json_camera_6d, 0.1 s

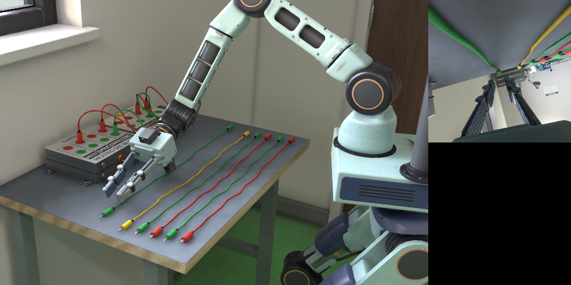R -220 108 1218, -47 64 -61, 87 21 -44, 27. Base. Camera 640, 3 -91 -40
{"arm": {"position": [-0.220, 0.108, 1.218], "rotation": [0.153, 0.739, 0.656, 0.872, 0.212, -0.442], "gripper": 0.027}, "base": [0.000, 0.000, 0.000]}

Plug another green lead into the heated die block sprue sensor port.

{"arm": {"position": [-0.225, 0.121, 1.209], "rotation": [0.148, 0.740, 0.656, 0.874, 0.213, -0.437], "gripper": 0.018}, "base": [0.000, 0.000, 0.000]}
